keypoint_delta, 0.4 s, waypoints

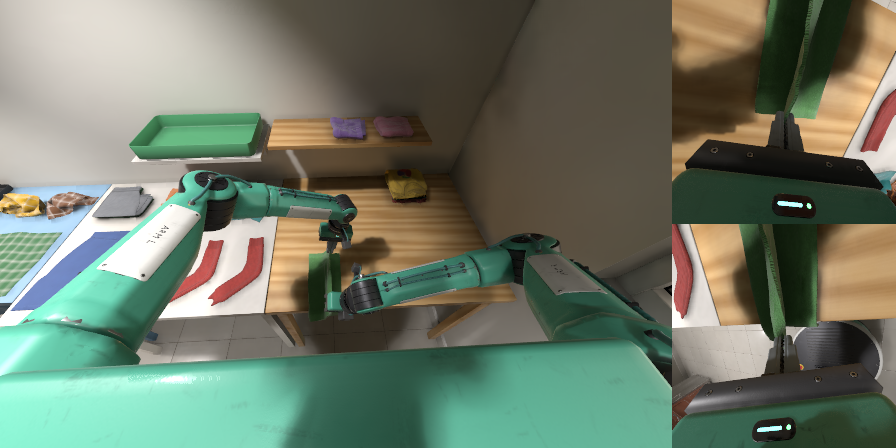R -14 721 230, -42 90 14, 91 41 9, 3. L -22 719 446, -21 97 -10, -97 -22 -7, 3. Base. Head -3 52. Camera 791, 0 79 62, 100 0 0

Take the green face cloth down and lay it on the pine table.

R531539502485491499476490498 L526536501493497500484497500 B500500500
